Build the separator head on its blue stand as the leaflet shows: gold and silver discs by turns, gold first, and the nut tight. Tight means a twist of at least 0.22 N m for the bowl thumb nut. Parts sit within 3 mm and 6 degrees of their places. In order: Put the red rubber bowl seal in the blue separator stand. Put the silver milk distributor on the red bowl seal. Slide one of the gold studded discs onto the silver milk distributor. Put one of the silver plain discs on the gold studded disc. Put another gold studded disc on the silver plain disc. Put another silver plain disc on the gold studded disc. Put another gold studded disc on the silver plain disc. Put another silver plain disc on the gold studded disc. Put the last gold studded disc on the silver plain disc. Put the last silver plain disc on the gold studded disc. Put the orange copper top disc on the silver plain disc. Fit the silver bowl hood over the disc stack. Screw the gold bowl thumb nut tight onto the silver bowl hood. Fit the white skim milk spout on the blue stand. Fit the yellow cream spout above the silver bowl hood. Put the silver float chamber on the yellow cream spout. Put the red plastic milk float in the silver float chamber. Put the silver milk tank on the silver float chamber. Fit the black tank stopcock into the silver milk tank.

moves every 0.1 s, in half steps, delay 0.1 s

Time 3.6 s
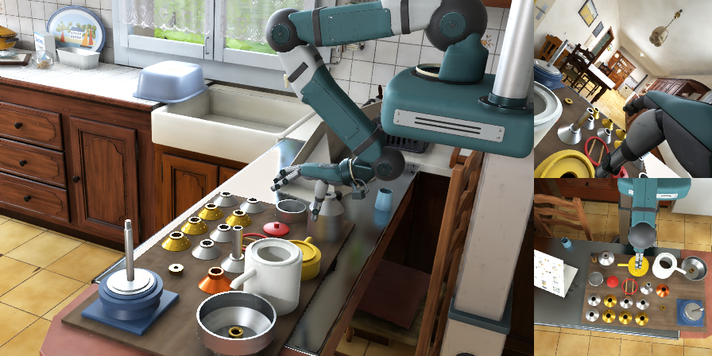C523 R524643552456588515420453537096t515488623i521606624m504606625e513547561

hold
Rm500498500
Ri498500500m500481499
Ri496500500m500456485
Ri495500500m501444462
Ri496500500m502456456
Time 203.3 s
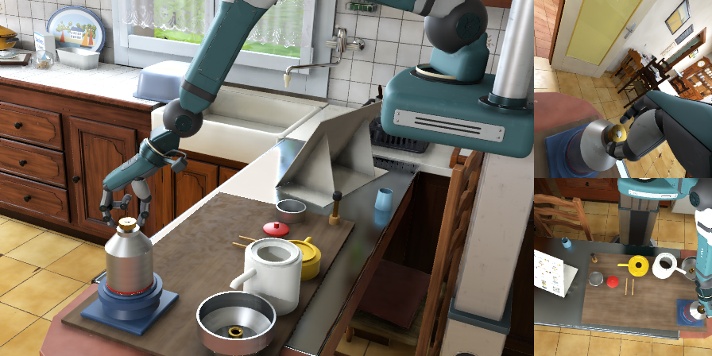C523 R436633501500600500401500485025t515519624i515575625m506543574e511507517

Rt500506500i500495500
hold
Ri500495500
Rt500499500i500495500
Rt500499500i500495500
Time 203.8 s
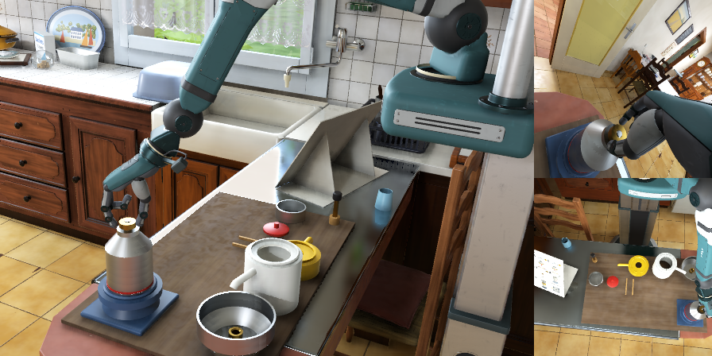C523 R437633501500600500401500485020t515522625i516571625m506543574e511507517

Ri500495500
Ri500495500
Ri500495500
Rt500505499i500497499
Rt500509499i500493498m500500498
Rt501514497i501489496m501500497
hold
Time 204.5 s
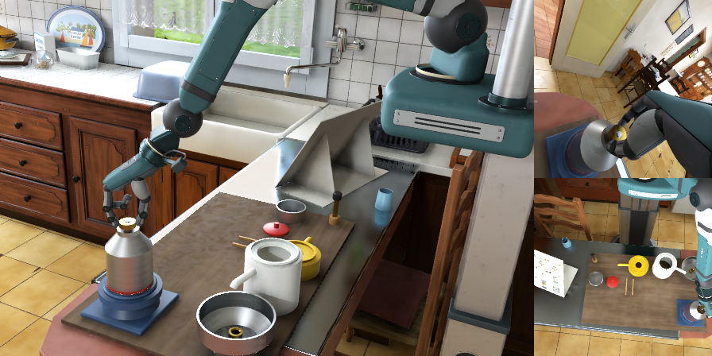C523 R436633501500600500401500485017t515522624i515565625m506543572e511507517

Rt501514497i502488496m500500497
Ri502488497m500500497
Rm500500497
Rm500500497
hold
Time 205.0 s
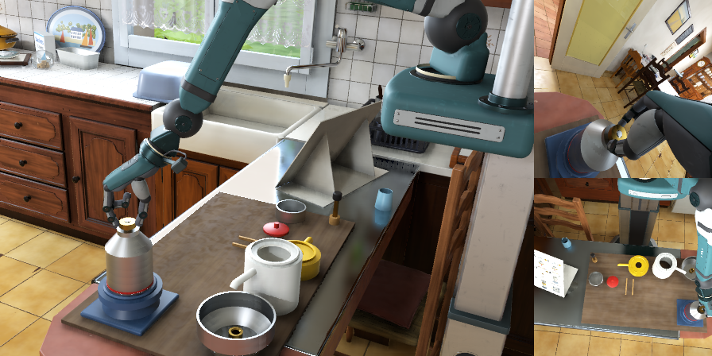C523 R436633501500600500401500485017t515523624i515565625m507543568e511507517

Rm500500497
hold
Rm500500497
hold
hold
Rm500501498
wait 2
Rt501507499i501494499
Rt500501500i500499500m500499501
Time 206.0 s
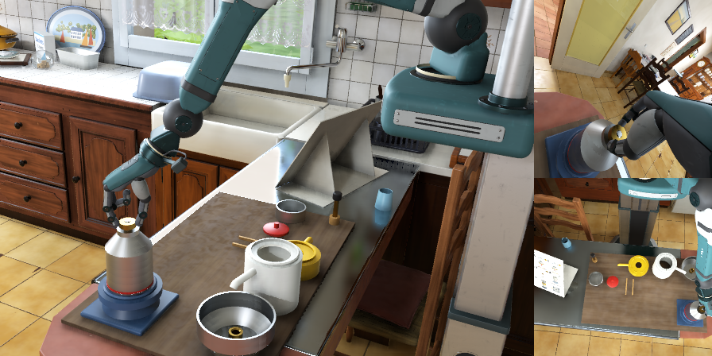C523 R436633501500600500401500485018t515522625i515566626m507544563e511507517

Rt500498500i500502500
Rt500496500i500504500
Rt500493500i500510500m500500503
Rm500500506
Rt500499500i500506500m500500506
Rt500502500m500500506
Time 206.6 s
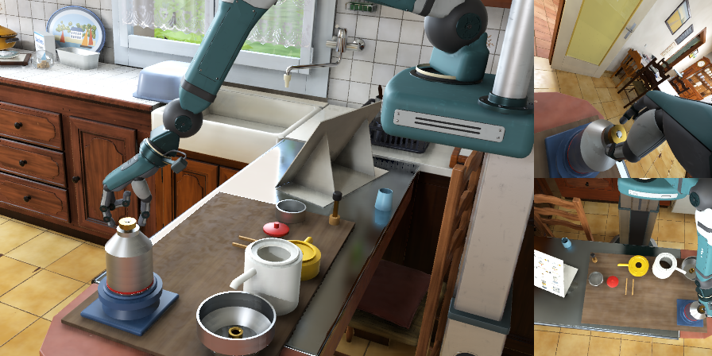C523 R436633501500600500401500485029t515515625i515575626m507543567e511507517

R500494500m500500505
R500482500
R500476500503496501500
R502482499507488502500m500500501
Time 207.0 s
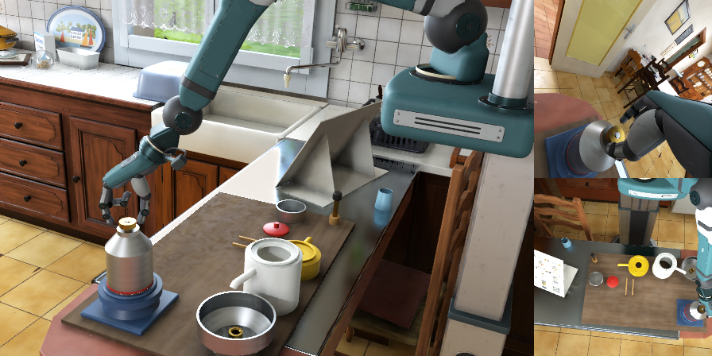C523 R436631501500600500401500484027t515518625i515576626m507543573e512506517

R502490499513482502500
R501496497516478503500
R499496498516478503500
R501496497514478504500
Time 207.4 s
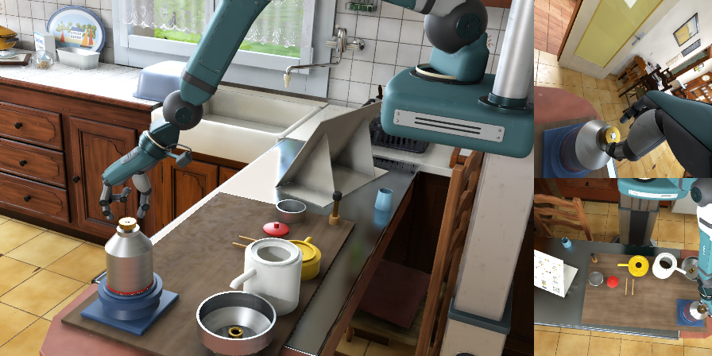C523 R437629501497600509404500472027t515518625i515576626m507543574e512503516

R502496499512482504500
R502498499510484505500
R500500500508490504500
hold
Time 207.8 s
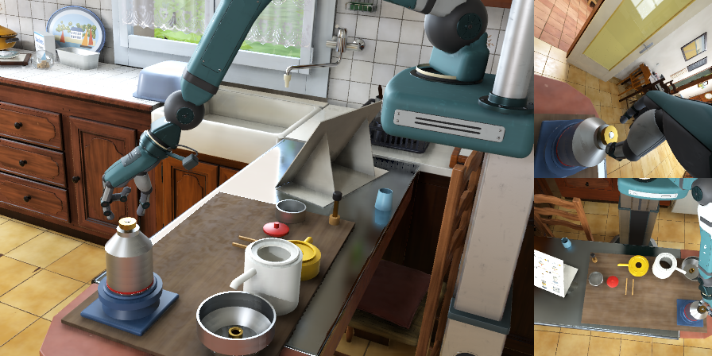C523 R436629501492598517408500460027t515518625i515576626m507543574e513503516

hold
R502500499500500500500
hold
Rt500499500i500501500m500500501
Rt500493501i501509501m499501512
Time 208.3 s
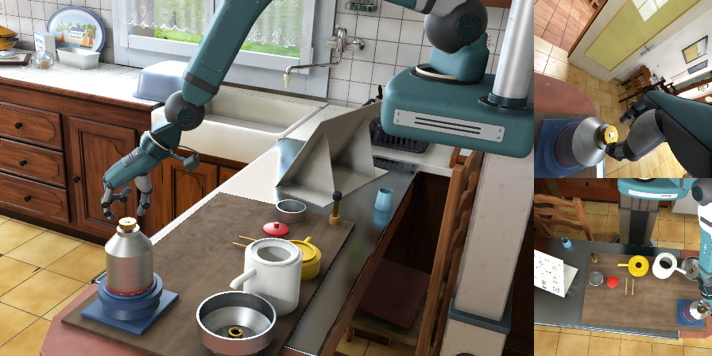C523 R437629501492598517409500459027t515518625i515576626m507543574e513503516

Rt500482501i504518501m498510532
Rt500476499i507525499m499538547
Rt500476498m501560539
Ri505512498m502546521
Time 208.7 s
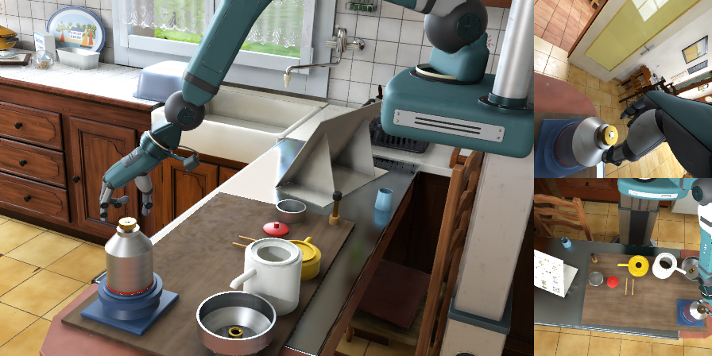C523 R437629501492598517409500459065t515499625i520597626m504562615e513503516

Ri503506499m502529503
Rm500513499
hold
hold
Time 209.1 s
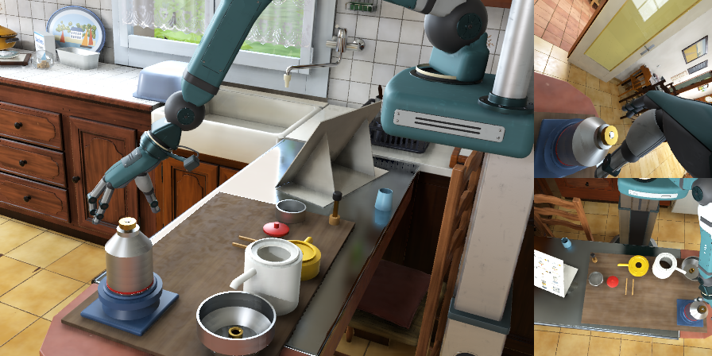C523 R437629501492598517409500459096t515488623i524605625m507602625e513503516

R500504500t500508501i500496500m500494500
R500510500t500516501i500488500m500488500
R500512500t500516501m500488500
R500512500t500513500m500488500
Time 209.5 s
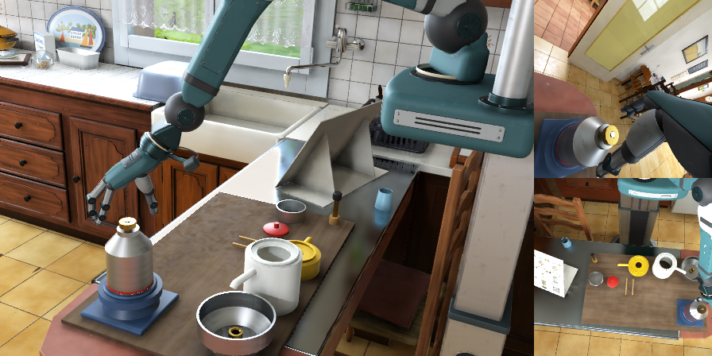C523 R437630501492598517409500459090t515495624i524599627m506600625e512504516

R500512500t500513500i500492499m500488500
R500512500t500514500i500488500m500488500
R500512500t500507500i500487500m500488500
R500512500t500504500i500489500m500493500
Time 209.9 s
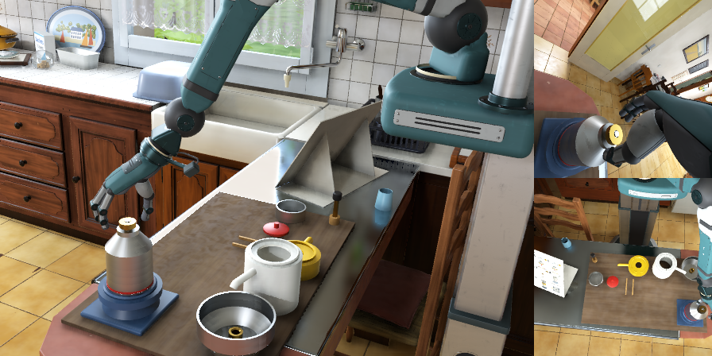C523 R437632501492598517409500459059t515512624i524586625m506585625e512506515

Rt500502500i500495500m500495500
Ri500497500m500496500
Rt500499500i500499500m501500500
Rt500505500i500496500m500497500
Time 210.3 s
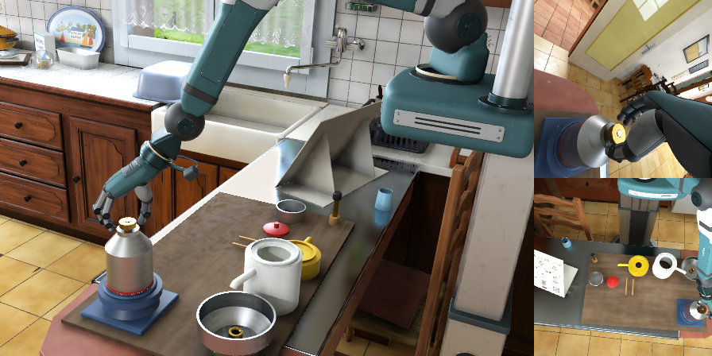C523 R436634501492598517409500459045t515516624i524576625m506577625e511507515

Rt500502500i500499500m500499500
Rt500506500i500498500m500496500
Rt500499500i500502500m501500500
Rt500499500m500501500
Rm500501500
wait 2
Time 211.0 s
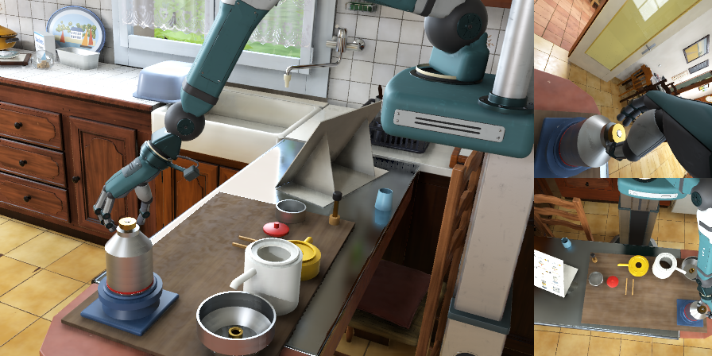C523 R436634501492598517409500459042t515518624i524575625m506575625e511507515

Rt500505500i500495500m500495500
hold
Rt500505500i500495500m500495500
Rt500499500i500495500m500495500
Rt500499500i500495500m500495500
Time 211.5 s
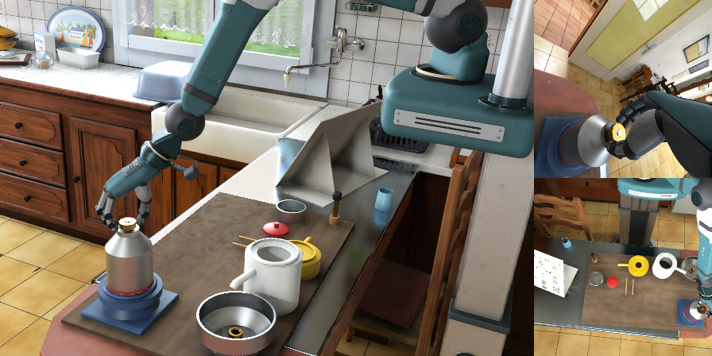C523 R437634501492598517409500459034t515521625i524570625m506570625e511507515

Ri500495500m500495500
Ri500495500m500495500
Ri500495500m500495500
Ri500495500m500499500
Rt500508499i499498499m500497499
Rt501521495i499492497m499492496
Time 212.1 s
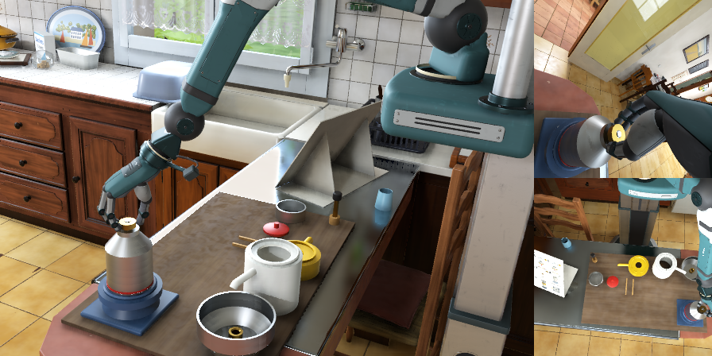C523 R436634501492598517409500459028t515520625i524563626m507564626e511507515

Rt503533490i498487495m499486494
Rt503534488i498484494m499484492
Rt502531490m499484493
Rt501524493i498488496m500487495
Rt501527492i497486496m500486494
Rt501524493i497488496m500488495
Rt501526493m499487495
Rt501529491i498486495m499485494
Rt501524493i498488496m499488495
hold
Rt501526492i498487496m499487494
Rt501529491i498486495m500486494
Rt501528491
Rt500524493i498488496m500488495
Rt501526493m499487495
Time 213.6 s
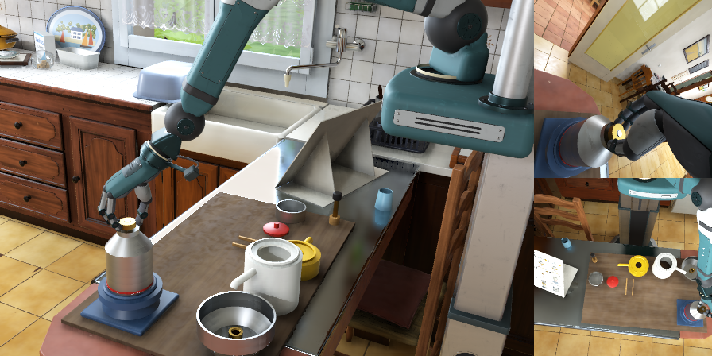C523 R437634501492598517409500459026t516522624i524563625m506563625e511507515

Rt501529491i498486495m499486494
Rt502534488i498484494m499483492
R499500503497502499500
R499500503495506497500t501531490i497485495m500485493
R499498503493510498500t501534488i497484494m500483492
R499498503492512496500
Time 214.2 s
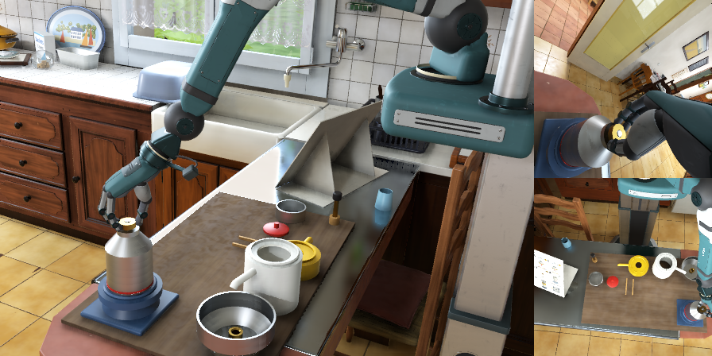C523 R436634501494599516408500462025t515523624i524562625m506563625e511507515

R499500503491512497500t502531490i497486495m499485493
R499500503491514497500t502529490i497487495
R499498504491514497500t503531490i497487495
R499498504491514497500t505534488i497485494m499483492
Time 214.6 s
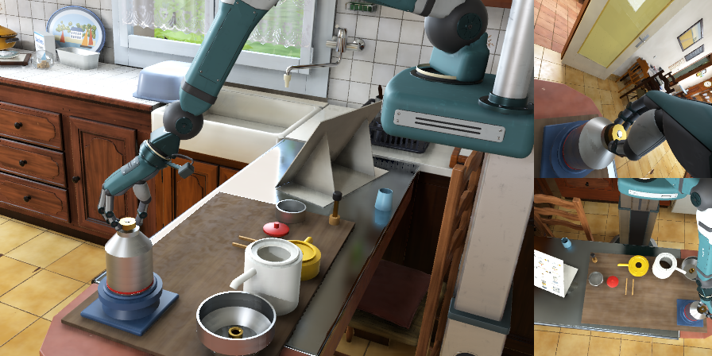C523 R436634501497599510404500471025t513523624i524562625m506564625e511507516

R499498504491514497500
R500498506491514499500
R500498506491514499500
R500498506491514499500
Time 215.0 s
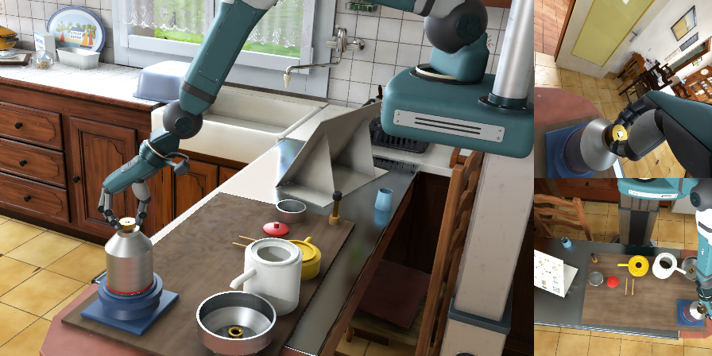C523 R436634501499600504402500479025t511523624i523562625m506564625e511507516

R498500507491514499500
R500500506491512499500t510534488m500482492
R500498506493510498500
R500500506496508499500
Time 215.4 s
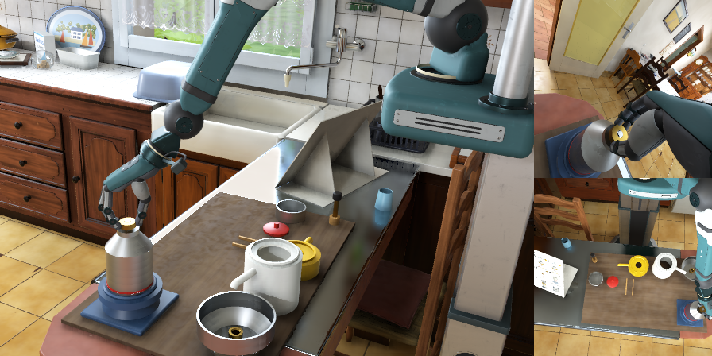C523 R436634501500600498401500487024t510523624i523561625m506564625e511507517

R499500504497504499500
Rt512534488
hold
hold
Rt506518496i499493498m499490497
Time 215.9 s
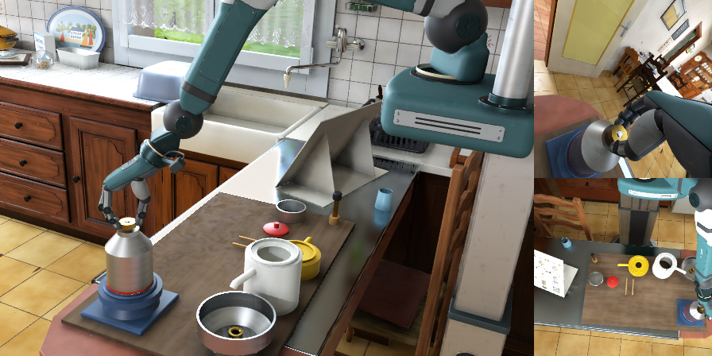C523 R436634501500600497401500489025t510523624i523561625m507564625e511507517

Rt499500500i500499500m500499500
Rt500498500i500502500m500502500
R501500504t500496500i500504500m500504500
Rt502492500i500512500m500511500
Rt504494500i500514500m500511500
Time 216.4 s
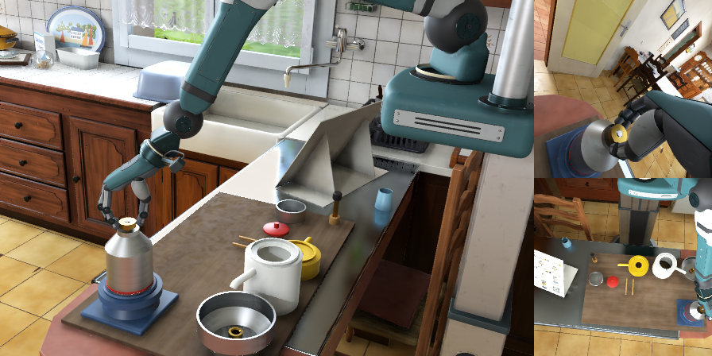C523 R436634502501600497401500490031t510520624i524565625m507567625e511507517

Rt504498500i500511500m500507500
Rt503502500i500504500
Rt502503500
Ri500499500m499499500
Ri500499500
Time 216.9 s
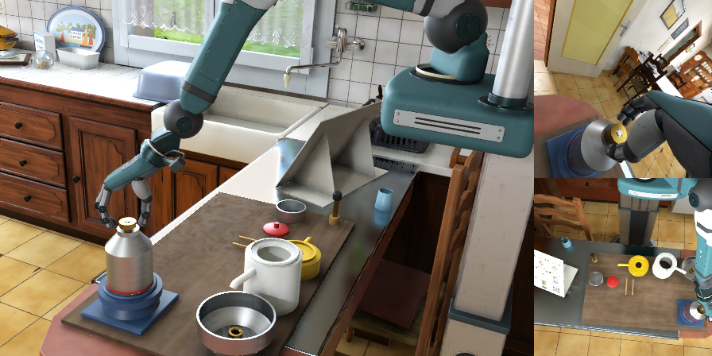C523 R436634502501600497401500490044t514517624i524576625m507576626e511507517

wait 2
R500500500503496501500
R500500500507492502500
R501500497511486501500
R501500497513480502500
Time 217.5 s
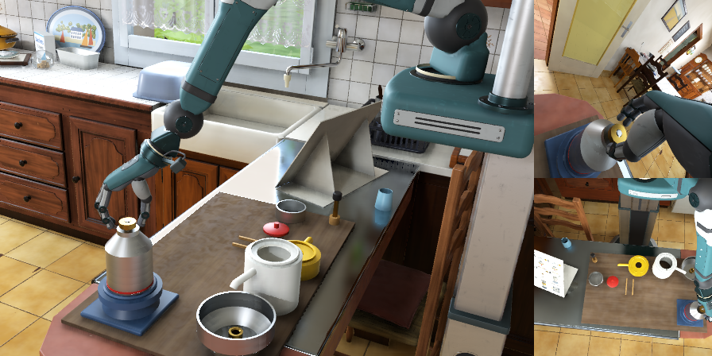C523 R436634502500600499401500487043t515518624i524576625m506575626e511507517

R501498496516476503500
R501498497516476505500
R501500497516476505500
R501502497515478506500
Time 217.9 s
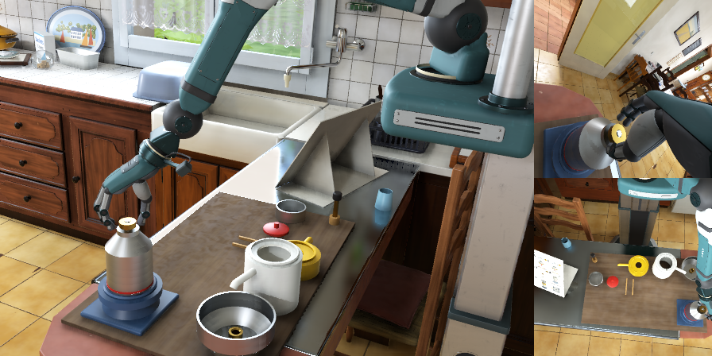C523 R436634501497600509404500472043t515518624i524575625m506575626e511507516

R501500497512482504500
R501500497509488503500
R502500499504494501500
R502500499
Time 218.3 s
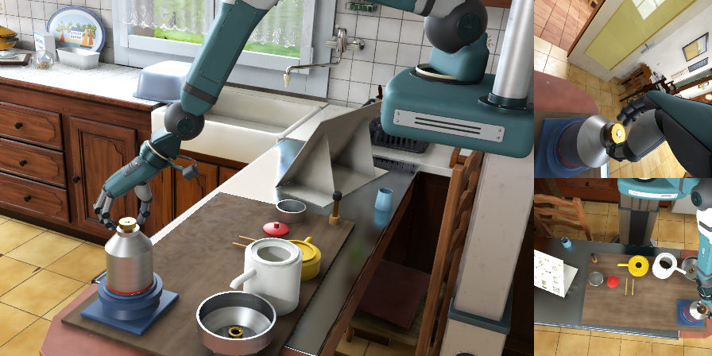C523 R436634501492598517408500460043t515518624i524575625m506575626e511507515

hold
hold
Rt501505500i500495500m500495500
hold
Rm500494500
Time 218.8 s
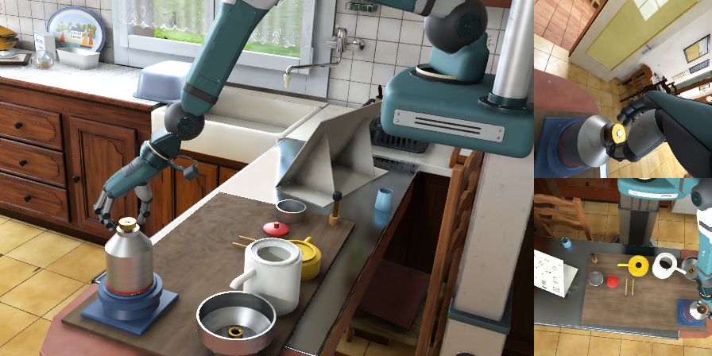C523 R437634501493598518409500459041t515518624i524575625m506575626e511507515

Rt500499500i500495500m500494500
Rm500494500
Ri500495500m500494500
Ri500495500m500494500
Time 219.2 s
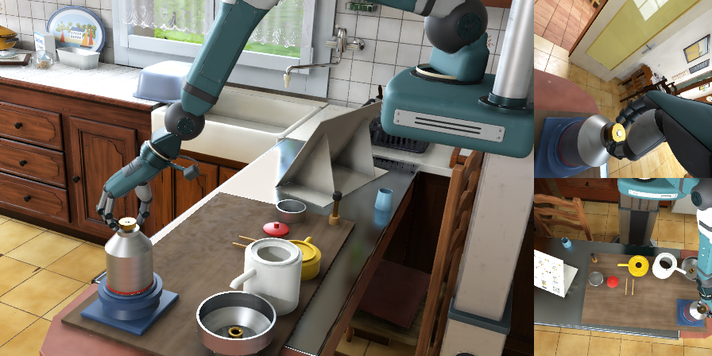C523 R437634501493598517409500459033t515520624i524568625m506567626e511507515

Ri500495500m500497500
Ri500495500m500500499
Rt500502500i500499500m500498499
Rt501514498i499495498m500492497
Rt502526494i498489496m500486495
hold
Rt502524493i498488496m499486494
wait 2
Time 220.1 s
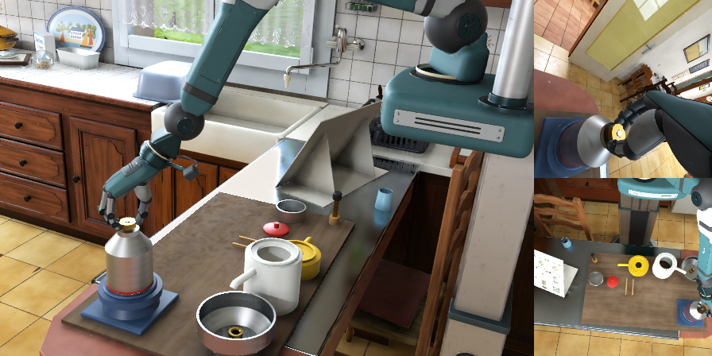C523 R436634501493598517409500459026t516522624i524563625m506563626e511507515

Rt501523494
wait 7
R501500502498502501500
R501500502497504499500
R501500502495508497500t500524494m500486494
R499500503492512496500t500525493m500485494
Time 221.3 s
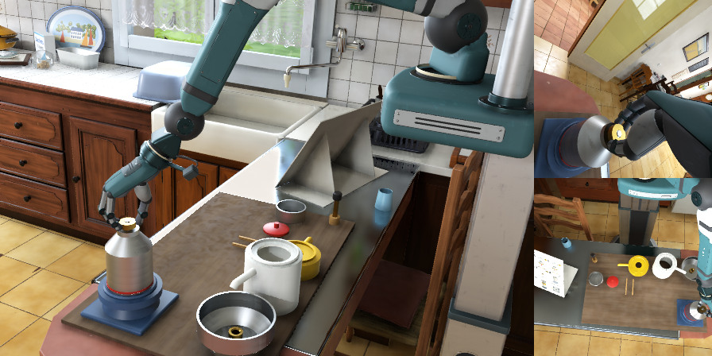C523 R436634501493598516408500461026t515522624i524563625m506563626e511507515

R499500503491514497500t501524494
R499500504491514497500
R499500504491514497500i499490497
R501500504491514497500t503527492i498488496m499484493
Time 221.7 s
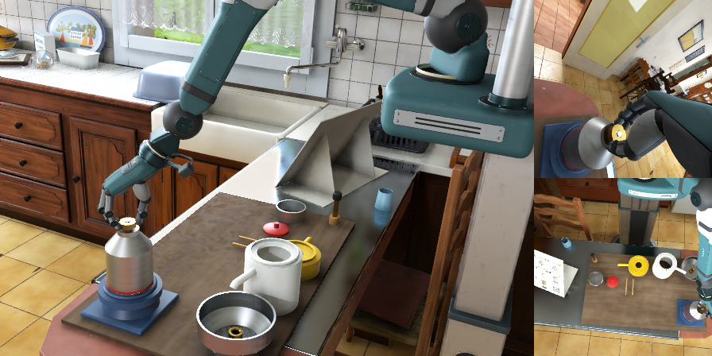C523 R436634501497599511405500470026t513522624i524562625m507563626e511507516

R501500504491514499500t504531490i498487496m499482492
R501500504491514499500t506534488i497486495m498480491
R501500504491514497500
R500500506491514497500
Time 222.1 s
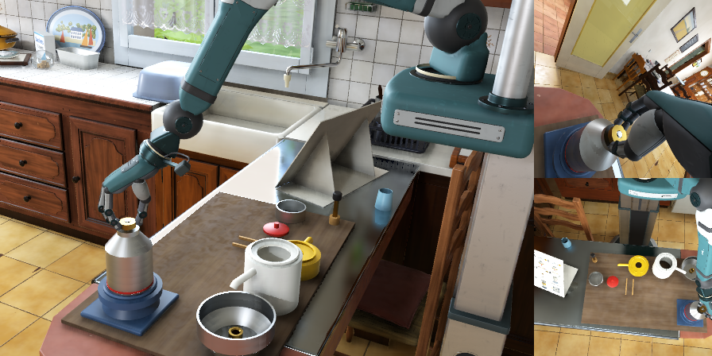C523 R436634501499600504402500479025t511522624i524561625m505563626e511507516

R499500504491514499500t508533489
R499500504491512499500
R499500504493510498500
R499500504496508499500
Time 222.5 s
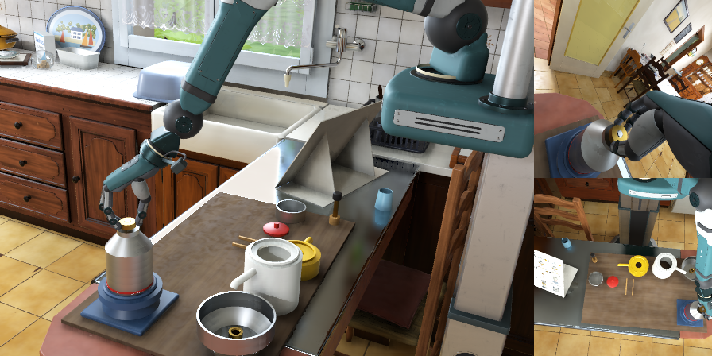C523 R436634501500600498401500487024t510523624i524561625m503563626e511507517

Rt511532489
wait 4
R500500506t512533488i497485494
hold
hold
Rt509525493i498488496m502485493
Rt503509499i499496499m501495498
Rt500499500i500501500m500501500
Rt500497500i499503500m499503500
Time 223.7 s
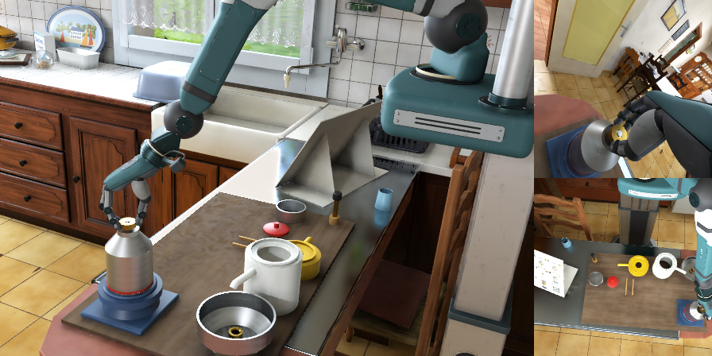C523 R436634502500600497401500489024t511523624i525561625m504563626e511507517

Rt500495500i500505500m499505500
Rt503492500i500513500m500513500
Rt504495500i500514499m502511499
Rt504499500i499509499m503507499
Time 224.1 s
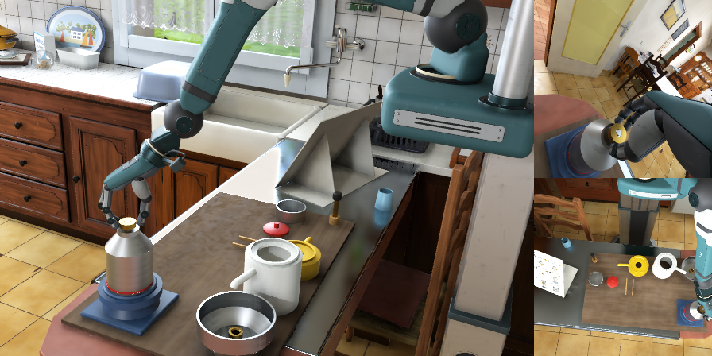C523 R436634502500600497401500489035t511518624i525568626m503569626e511507517

Rt502502500i499502500
Rt501503500
hold
hold
Rm501500500
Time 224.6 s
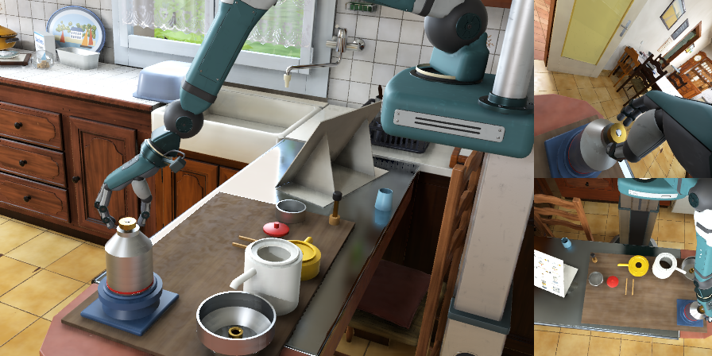C523 R436634502500600497401500490043t515518624i524576625m506576625e511507517

hold
R501500497
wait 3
R500480500t501487500i500512500m500512500
R507462502t501475500i500524500m500524500
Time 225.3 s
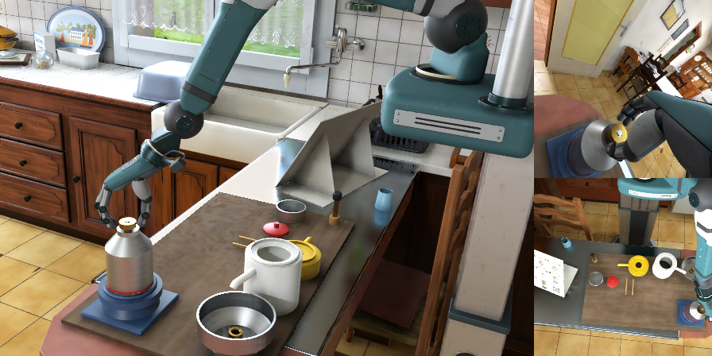C523 R436634502500600497401500489043t515518624i524576625m507576625e511507517

R531456505t501473499i500528498m500529500
R562464509t500480498i500520498
R589480515500500500500
R607496517501498502500i500502500
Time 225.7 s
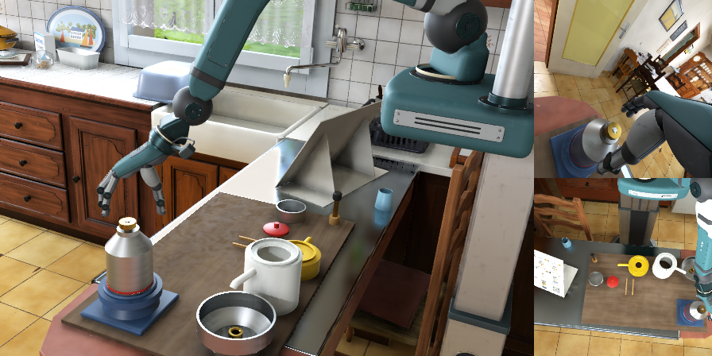C523 R442627503500600497401500490096t515492624i524603624m507604625e514498518

R613508517
R613514517503498501500t500499500
R613522517
R611530518503498501500
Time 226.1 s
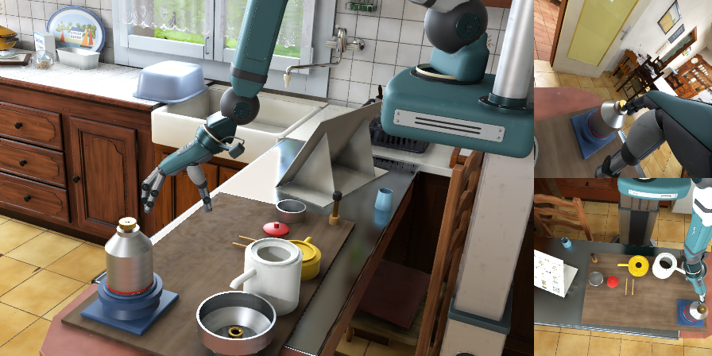C523 R465627506498600497401498488096t515488623i524606624m507606625e518491518

R609538517
R606544516503498501500
R604550516
R600554516503498501500
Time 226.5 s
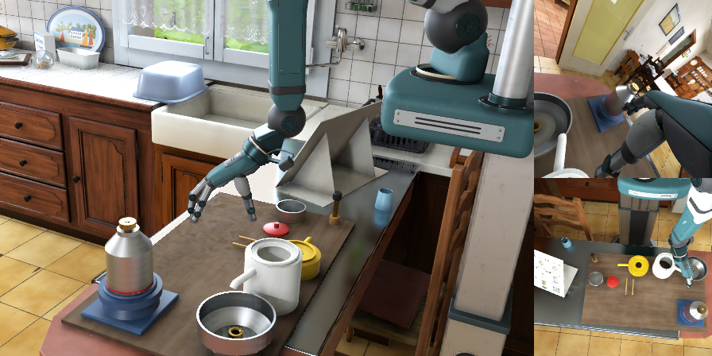C523 R487634510497600498401497487096t515488623i524605624m507606625e516494518

R594558515
R587560514
R567550512
R547536508500500500500
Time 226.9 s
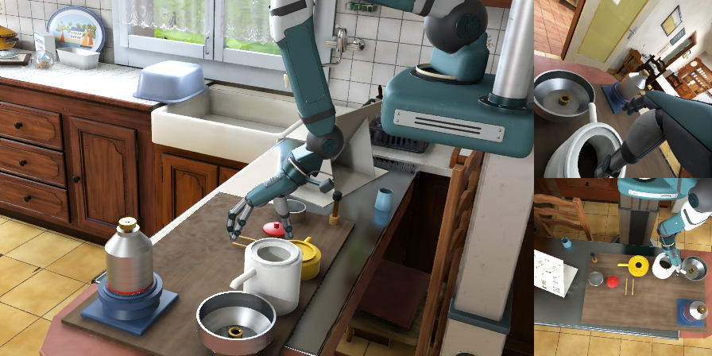C523 R508647513496600499401496486096t515488623i524605624m507606625e509513517

R525518505
R509508501
hold
hold
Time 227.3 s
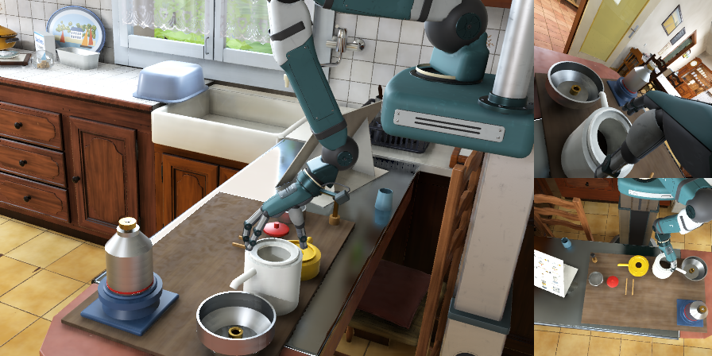C523 R512650514496600499401496486096t515488623i524605624m507606625e508518517

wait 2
Ri500501500
Rt500497499i500505498m500502499
Rt500489495i499514493m499509496
Rt500482489i498520487m498517489
Rt500480485i498520485m498518487
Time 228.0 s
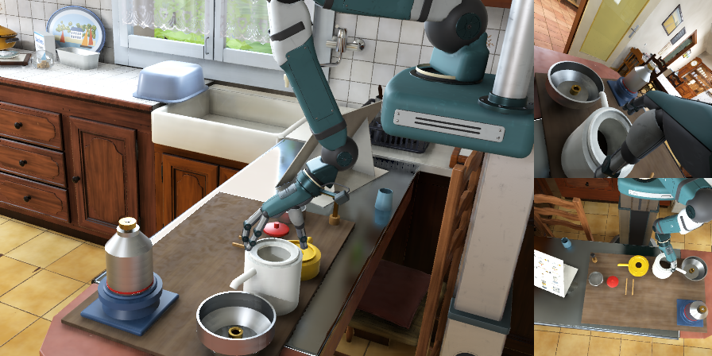C523 R512650514496600499401496486096t515485622i524609623m507609624e508518517

Rt499486488i498513489m498512490
Rt500493492i499507492m499509492
Rt500497497
Rm500504497
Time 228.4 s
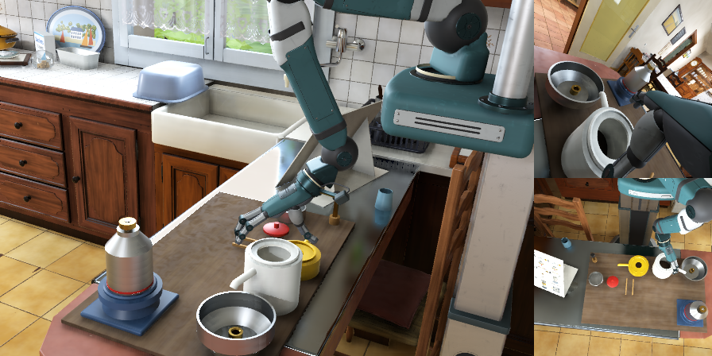C523 R512650514496600499401496486096t515465607i521628609m504627611e508518517

R500504500
R500518500
R501532502
R498540501
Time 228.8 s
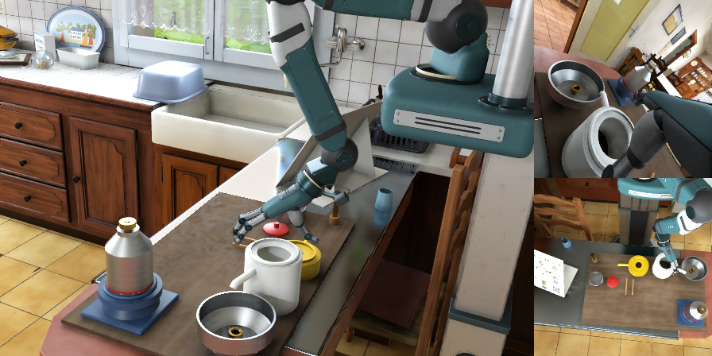C523 R512652514496600499401496486096t515464606i521630607m504630608e508519517

R500536500
R500522500
hold
hold
